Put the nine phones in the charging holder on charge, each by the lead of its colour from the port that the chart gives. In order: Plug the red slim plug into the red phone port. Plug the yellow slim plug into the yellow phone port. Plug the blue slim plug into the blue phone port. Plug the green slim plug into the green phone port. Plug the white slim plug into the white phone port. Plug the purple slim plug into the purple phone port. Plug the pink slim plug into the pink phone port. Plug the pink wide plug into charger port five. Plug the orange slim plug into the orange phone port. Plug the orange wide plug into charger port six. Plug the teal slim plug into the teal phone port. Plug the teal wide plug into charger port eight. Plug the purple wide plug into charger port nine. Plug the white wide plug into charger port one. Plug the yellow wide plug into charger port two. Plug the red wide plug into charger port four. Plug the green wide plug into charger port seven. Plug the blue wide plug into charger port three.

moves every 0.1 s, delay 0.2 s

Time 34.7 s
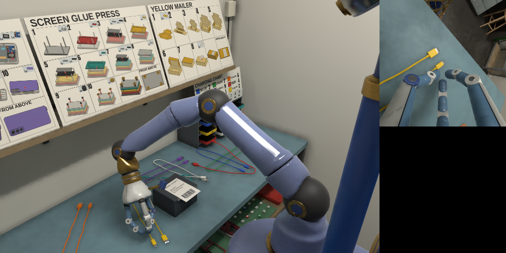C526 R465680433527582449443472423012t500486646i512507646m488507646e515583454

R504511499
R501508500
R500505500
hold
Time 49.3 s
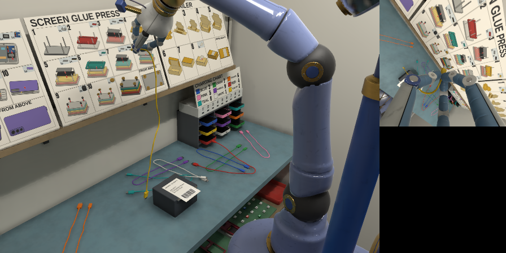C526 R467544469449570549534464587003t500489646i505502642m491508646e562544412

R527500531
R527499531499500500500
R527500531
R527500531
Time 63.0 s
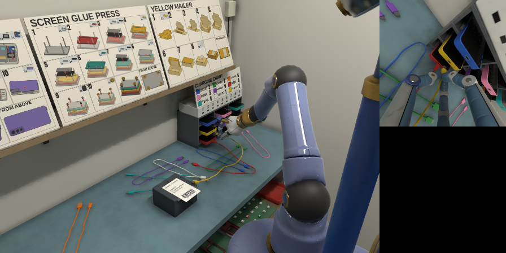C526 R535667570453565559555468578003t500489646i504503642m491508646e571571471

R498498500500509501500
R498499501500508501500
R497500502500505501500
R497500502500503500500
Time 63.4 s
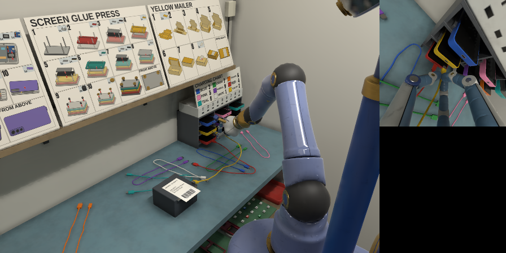C526 R534666570461565565565470569003t500489646i504503642m491508646e568570469

hold
hold
R500499500
hold
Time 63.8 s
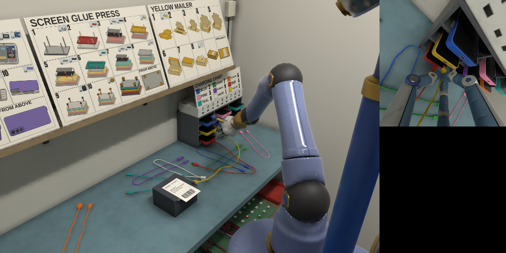C526 R533666570463565566567470568003t500489646i504503642m491508646e567570469

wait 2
R497500501500500501500t500507497i498499499m509492494
R494500502
R494500503
R496500503500499500500
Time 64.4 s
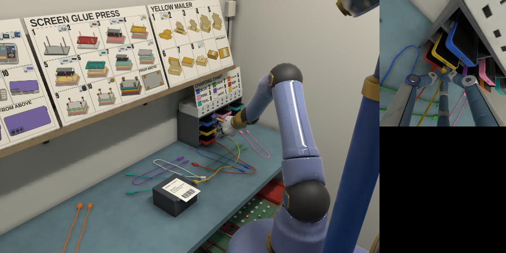C526 R532666571462564566567470568003t500489646i504502642m491508646e566570470

R498500502
R498500502
R498501502
R498501502t500508496
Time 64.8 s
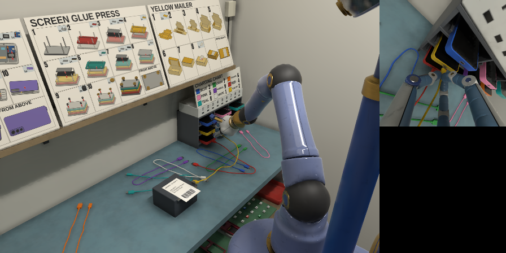C526 R531666572462565566567470568003t500489646i504502642m491508646e567571471

R497500502t500509496i497498498m511491493
R497500502t500510495i496497497m512490492
R497500502500500500500t500510495i495497497m513489492
hold
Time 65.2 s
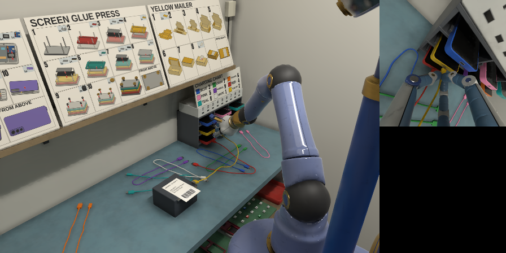C526 R531667572462565566567470568002t500489646i504503642m491508646e567571471

hold
hold
hold
hold
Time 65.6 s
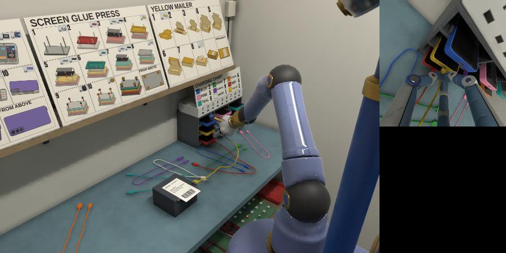C526 R531667572462565566567470568002t500489646i503502642m491508646e566571471

hold
Rt500509496i497498498
R496500502m512490493
R495500503
R494500504
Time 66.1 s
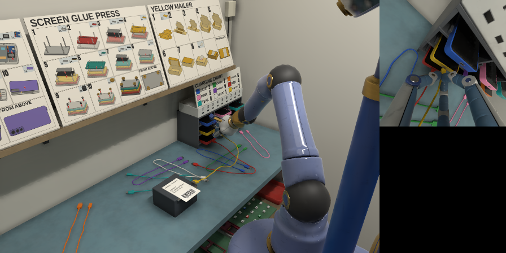C526 R531667572462565566567470568002t500490646i503503642m491508646e566571471

R494500504m512490493
R493501504t500508496i498498499
R492501505m511490493
Rt500506498i501500501m509492495
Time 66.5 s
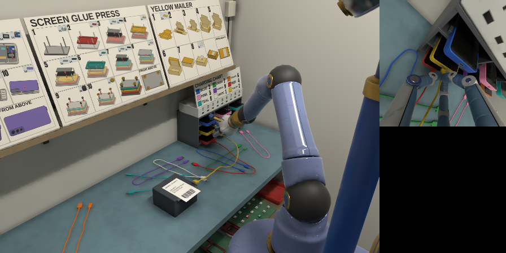C526 R530667573462565566567470568002t500490646i503503642m491509647e566572471

Rt500505498i502500501m508492496
Ri501499501m509491495
Rt500507497i499499499m510490494
Ri498499499
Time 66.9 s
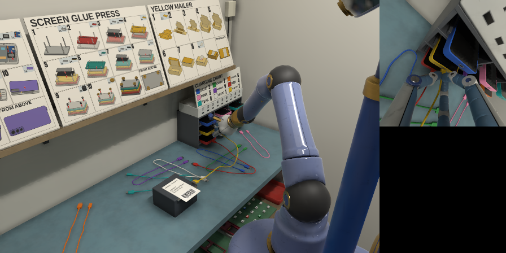C526 R530667573462565566567470568003t500490646i504503643m490510647e566572471

Rt500506497i499499499
Rm509491495
Rt500505498i500500501
hold
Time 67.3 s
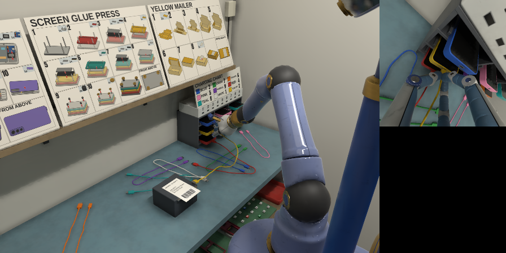C526 R530667573462565566567470568003t500490646i504502642m490510647e566572471

hold
R494500504
R493500504t500504498i501501500m508492496
R492500505m507492496
Rt500503499i502501501m507493497
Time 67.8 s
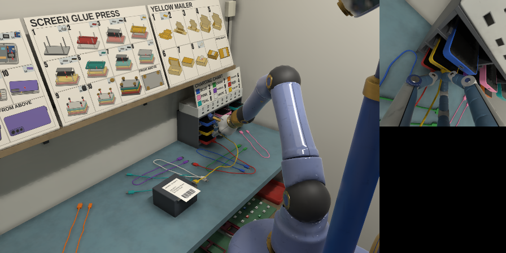C526 R530667573462565566567470568003t500490646i504502643m490509647e566572471

R492501505t500504499m508492496
Rt500506497i499499499m511491494
Rt500506497i499499499m511491494
Rt500505498m511492495
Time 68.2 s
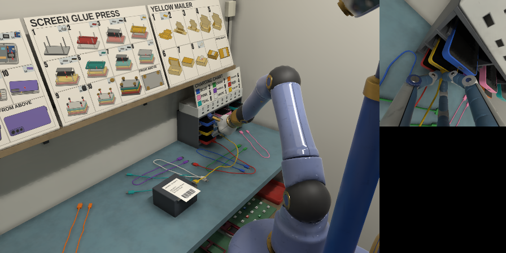C526 R529667574463565566567470568006t500490646i505503644m488510648e566572472

Rt500506497i498499499m512490494
Rt500507497i497498498m514489493
hold
hold
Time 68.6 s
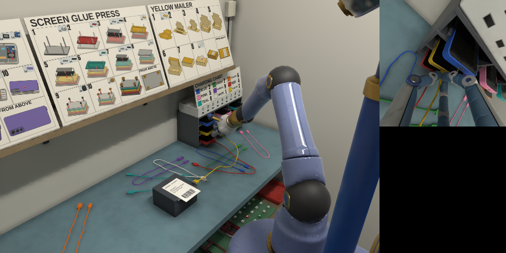C526 R529667574462565566567470568005t500490646i504503643m488510648e566572472

R497500502
R500500500t500506498i499499499m511492495
R500501501t500502499i499500500m503498499
R499501501t500500499i501500500m499501500
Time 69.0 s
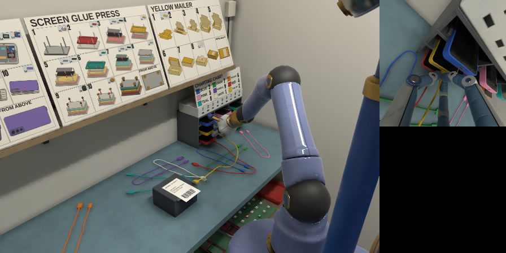C526 R529666573462565566567470568004t500489646i504503642m489509648e566572471

Rt500499499i502501500m498501500
R499500501t500498500i502501500m498501500
Rt500498500i503502500m498501500
Rt500494500i506504501m495502499
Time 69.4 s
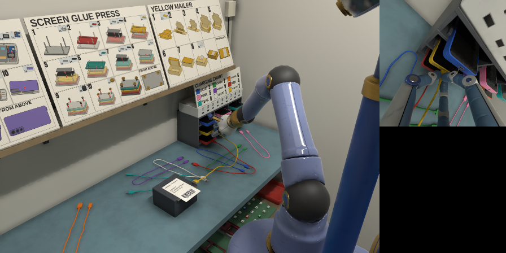C526 R529667574462565566567470568009t500487646i505504642m486511648e566572472

Rt500489500i511506503m493502499
Rt500492500i511506503m495501499
Ri508504503m498500500
R500500500i506503502m500499500
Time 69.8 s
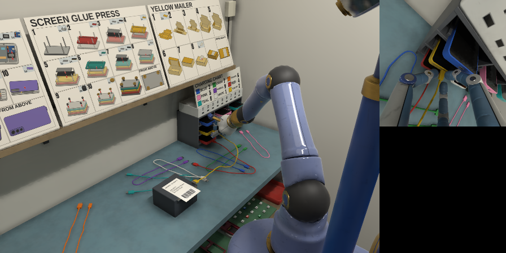C526 R529667574462565566567470568025t500478646i514509645m480513647e566572472

Ri506503502
Ri506503502
Ri506503502
Ri507502502
R499500500i507502502
R501500498i507502502
R504500496i507502502
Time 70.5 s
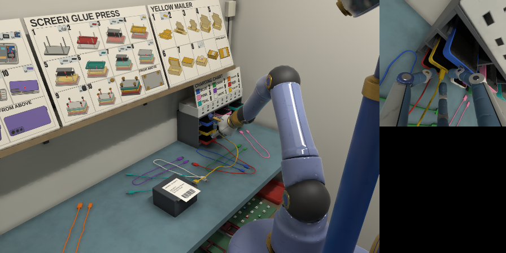C526 R530667574462564566567470568028t500477646i517511646m480512647e566572472

R509500492
R512499488i499500500
R511500489i496499499
R507501493
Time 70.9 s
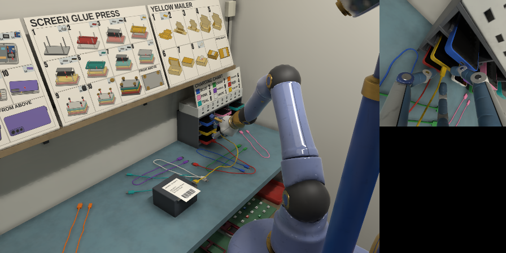C526 R532667571462564566567470568033t500477646i524513648m480512647e567570469

R504500497
hold
hold
hold
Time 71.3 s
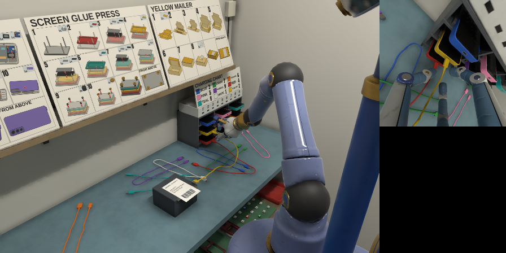C526 R535667568462565566567470568030t500477646i520512647m480512647e567569468

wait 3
R509497491501500499500t500504501i496497500m504497500
R519494482501500497500
R525491477502500496500t500501500i498499499m501499499
R528491476502500495500t500501499i497498499m503498499
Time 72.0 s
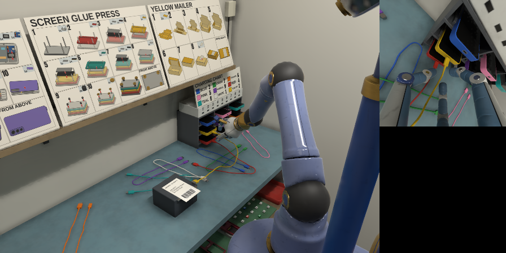C526 R538666565462565566567469568026t500479647i518511647m482510647e567566465

R524492479502500496500t500501500i499500500m501500500
R517494484501500497500
R509498492
hold
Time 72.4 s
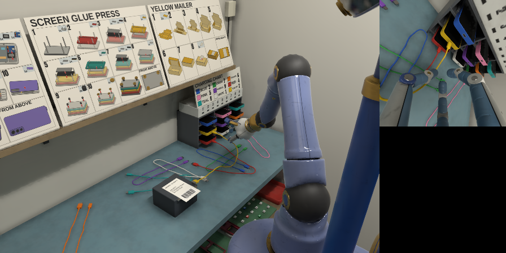C526 R549662556466564569564463567021t500481647i516509647m484509646e568560458

hold
hold
hold
B500494500
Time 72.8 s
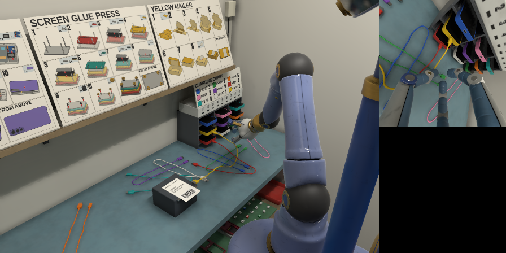C526 R550662555467565568564462567021t500482647i516509647m484509647e568559457

B500482500
B500471500
B500463500
B500457500
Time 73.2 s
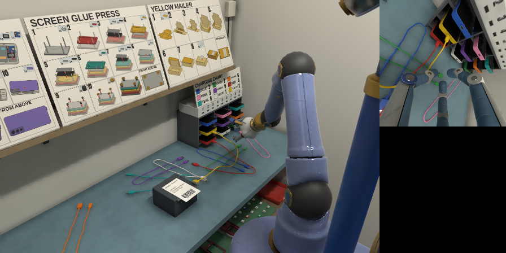C526 R555662560467565568564462567021t500482647i516509647m484509647e573559463

B500455500
B500457500
B500463500
B500471500
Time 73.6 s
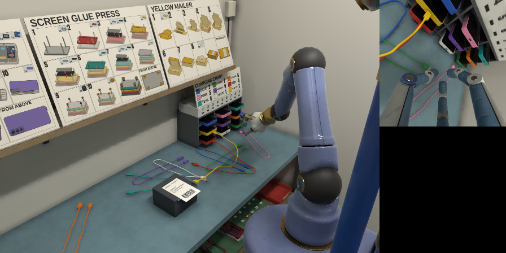C526 R568662575467565568564462567021t500482647i516509647m484509647e586559477

B500482500
hold
hold
hold
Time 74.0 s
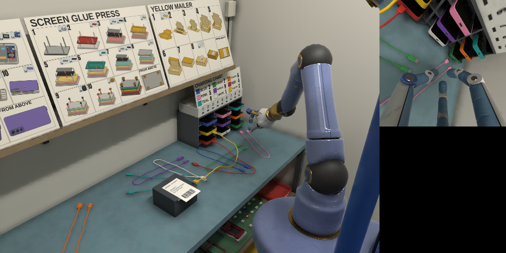C526 R573662581467565568564462567021t500482647i516509647m484509647e591559483

hold
hold
hold
R500494500498492499500
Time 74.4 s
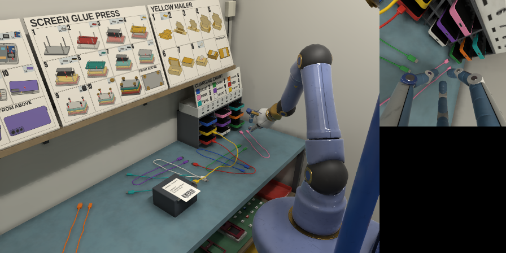C526 R573662581467565568564462567021t500482647i516509647m484509647e591559483

R499489500497484498500
R499489496496475497500
R496492490494468495500
R496498484493465493500
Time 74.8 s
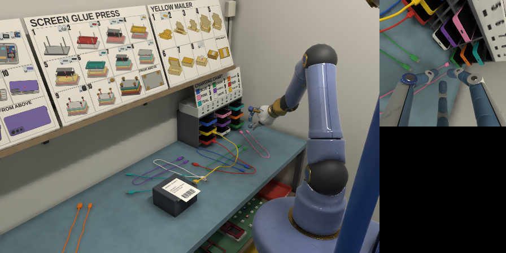C526 R572658580455568557546463581021t500482647i516510647m484509647e596560484

R494502481494465492500
R493503481495465492500
R492503480496464492500
R491504480498464491500
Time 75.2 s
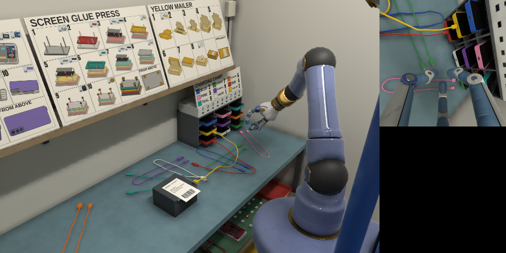C526 R569658571442578523495468595021t500482647i516510647m484509647e596564489

R490504480499464491500
R490503479500464491500
R490503479501464491500
R490503478502464492500
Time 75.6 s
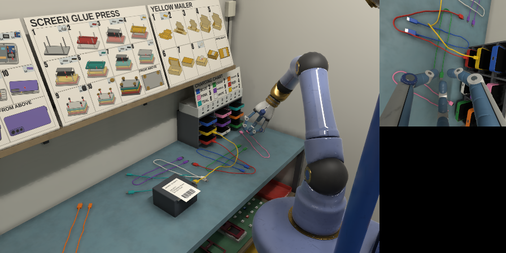C526 R564660560451587489437474574021t500482647i516510647m484509647e593568494

R490504478503465492500
R490504478504465493500
R490503478505464494500
R491503477507464494500
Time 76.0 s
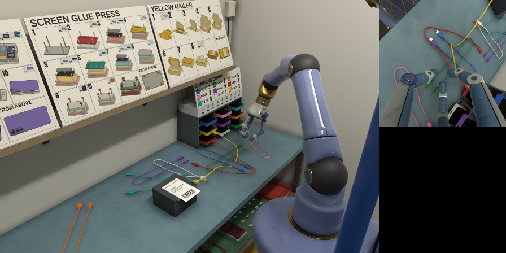C526 R561662552469592474409480536021t500482647i516510647m484509647e587569494

R491503477507465495500
R492503477507466496500
R492504477508465497500
R492504477509465498500
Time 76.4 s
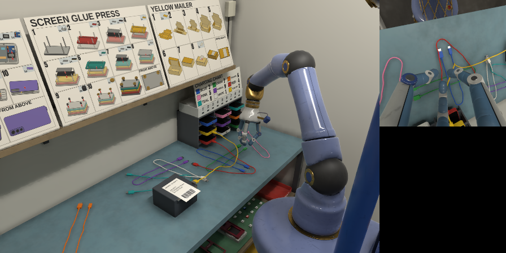C526 R557664540493597475404487475021t500482647i516510647m484509647e582564488

R493504478509466500500
R494504478508466501500
R495505479508465502500
R496509484508465503500
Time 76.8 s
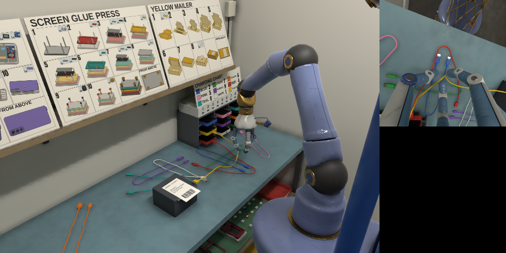C526 R554666532503599486426492433021t500482647i516510647m484509647e581557479

R498513488507467504500
R500516494506471504500
R501516498505475504500
R501514500503481503500
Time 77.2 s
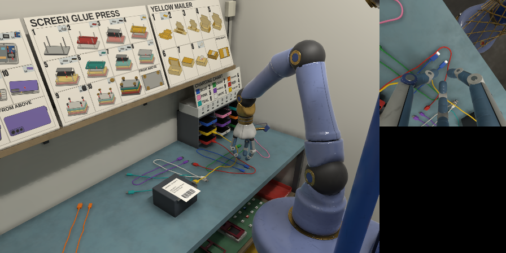C526 R553671527501600499469499405021t500482647i516510647m484509647e583554474

R501510500502487503500
R501505500501493502500
hold
hold
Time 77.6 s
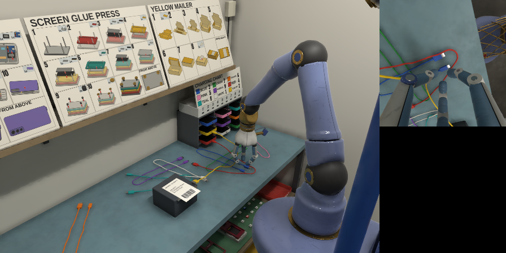C526 R553676527497600502490502400021t500482647i516510647m484509647e585555476

hold
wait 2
R499509499500504500500
R498518499500507500500
R498518499500505500500
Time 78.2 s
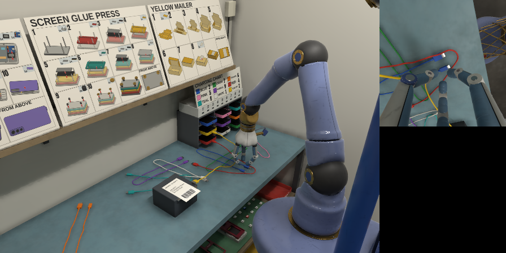C526 R553677527497600502488502401021t500482647i516510647m484509647e584556477

R499512499
R500509500
R499508501
hold
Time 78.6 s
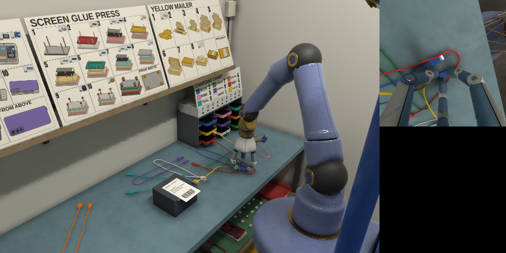C526 R553684527497600502483502401021t500482647i516510647m484509647e582558480

R500501500
Ri500499500
hold
hold
R499502500
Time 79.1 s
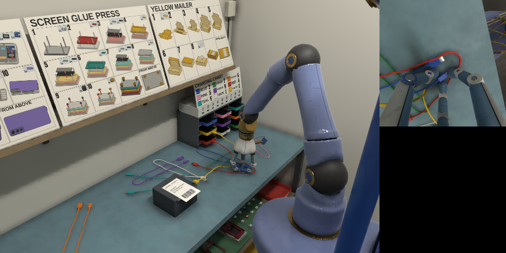C526 R553685527497600502483502401020t500482647i516509646m484509647e582559481

R499503500
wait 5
Rt500506500i497498501m504497500
hold
R499502501497498497500t500506500i496498500m504497500e492504503
R498500503493496491500t500500499i495497500m501500500
R498500503491490488500t500503498i497498498m504498498
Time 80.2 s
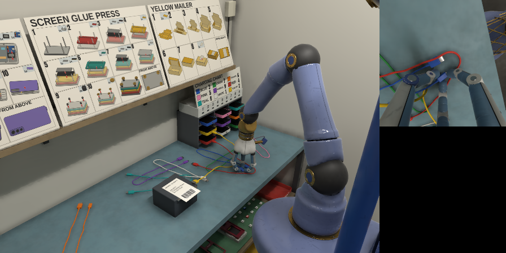C526 R553685527498600502484501401015t500486647i514508647m487508647e580559481

R499499502492482487500t500505497i494496496m506496496
R499499502495475490500t500506498i496497497
R499500502498471495500i498499499m505495497
R501500501500469499500
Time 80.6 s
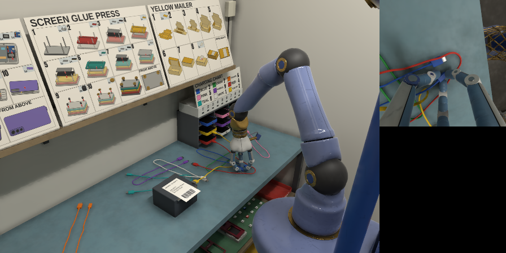C526 R553685527516598492504491400010t500487646i510506645m488508646e574564486

R501500501500468500500m504494498
R500500501500471500500i498499499m505496498
R500500501500477500500
R500500500500485500500
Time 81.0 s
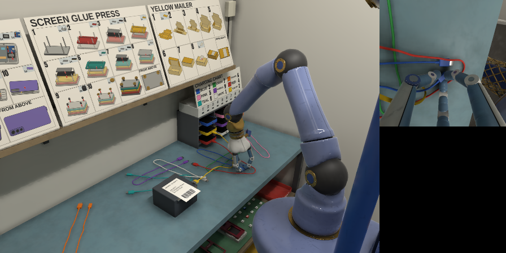C526 R553685528521598500548490413010t500487647i510506645m488508647e575563485

hold
R500500500500499500500
hold
hold
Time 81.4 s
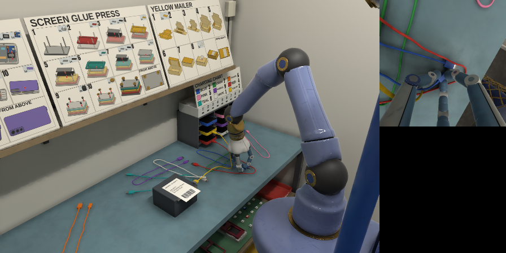C526 R553685528520598504564490424010t500487646i510506645m488508647e576562484

R499499500501500495500t500504499i499499500m504496498
R498499500502500488500t500503499i500499500m503496498
R497500500503500482500m503497498
R496501500505500478500
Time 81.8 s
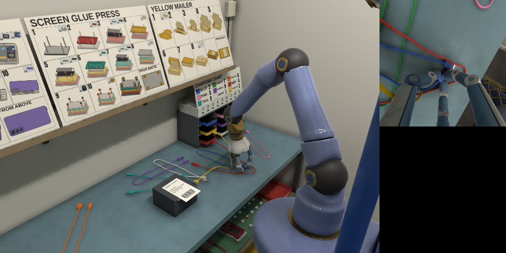C526 R553684528526597505563487424010t500487647i510506645m488508647e572564484

R495501499506500476500m503497499
R495501499505500475500t500502499i501500500m502497499
R495502500505500474500
R496502500506500475500
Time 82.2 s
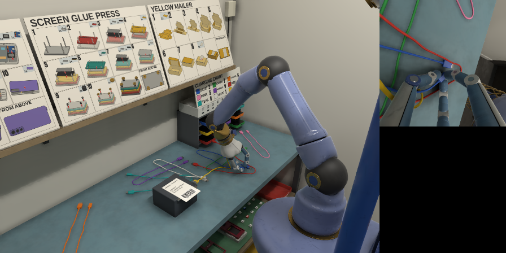C526 R552684528555583510556472422010t500487647i510506645m488509647e555573485

R496502499505500478500
R497502499504500481500
R498502499503499485500
R498501499502499489500
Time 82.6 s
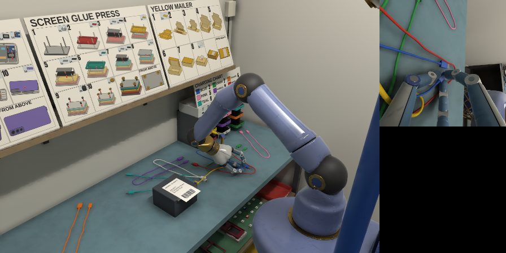C526 R551685528582556515543459420011t500487647i511506645m488509647e541587486

hold
hold
hold
hold
